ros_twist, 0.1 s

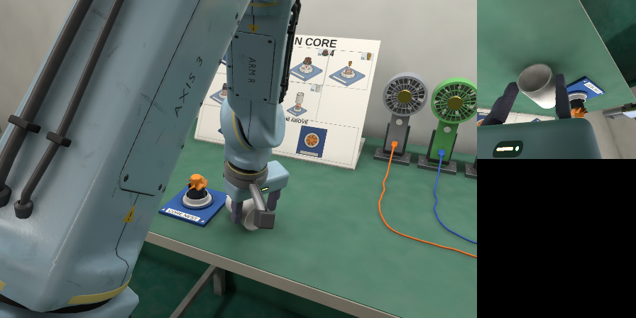R 506 44 35, 12 18 -98, -83 55 0, 63. Camera 23 -191 421, 80 39 -46, 44 -90 0

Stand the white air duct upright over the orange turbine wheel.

twist: {linear: {x: 0.001, y: -0.004, z: -0.022}, angular: {x: 0.00, y: 0.00, z: 0.00}}
gripper: {position: 0.063}
